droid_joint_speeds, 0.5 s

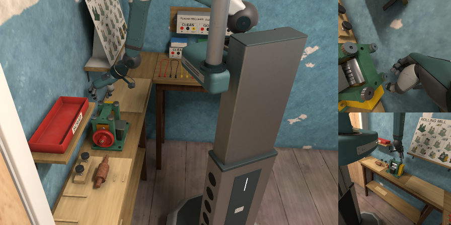R joints -62 56 113 -36 -28, 317 484 195, 35 6 -94, 10 99 10, 34, tips 15 22 124, 24 72 126, 6 72 126. Torso joints 936. Base. Camera -797 646 890, 75 -33 -58, -39 -92 2

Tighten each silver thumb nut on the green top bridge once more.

[-0.03, 0.16, -0.12, -0.03, -0.21, 0.64, 0.000, 0.000, 0.000, 0.000, 0.000, 0.000, 0.000, 0.000, 0.000, 0.000, 0.000, 0.000, 0.000]
